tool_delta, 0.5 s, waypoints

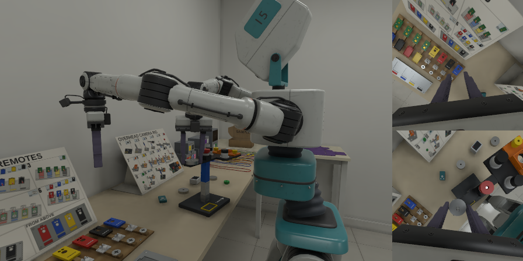R -17 214 851, -5 98 17, 99 3 15, 54. L -323 193 740, 0 100 0, -40 0 92, 39. Base. Camera 429, 0 12 99, 100 0 0

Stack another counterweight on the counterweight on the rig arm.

R507499478500500500506 L481510508500500498533 B500500500
